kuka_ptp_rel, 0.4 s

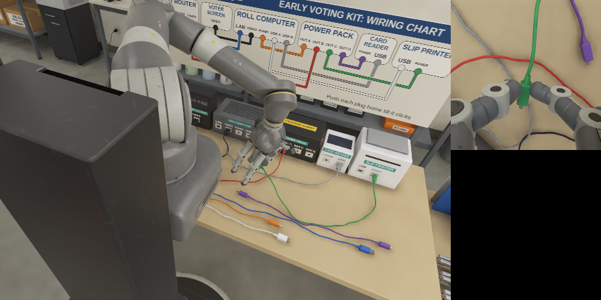R joints -38 85 -65 123 -53 -82 -33, 466 -128 91, 6 6 -100, -85 53 -2, 8, tips 0 -17 175, 30 97 176, 0 14 177, -30 94 176. Torso joints 928. Base. Camera -259 -245 775, 71 25 -66, 38 -92 6

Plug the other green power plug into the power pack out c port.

PTP_REL {A1 7.85, A2 -1.77, A3 0.75, A4 -7.12, A5 -5.14, A6 5.46, A7 23.82}
GRIP(0.0)
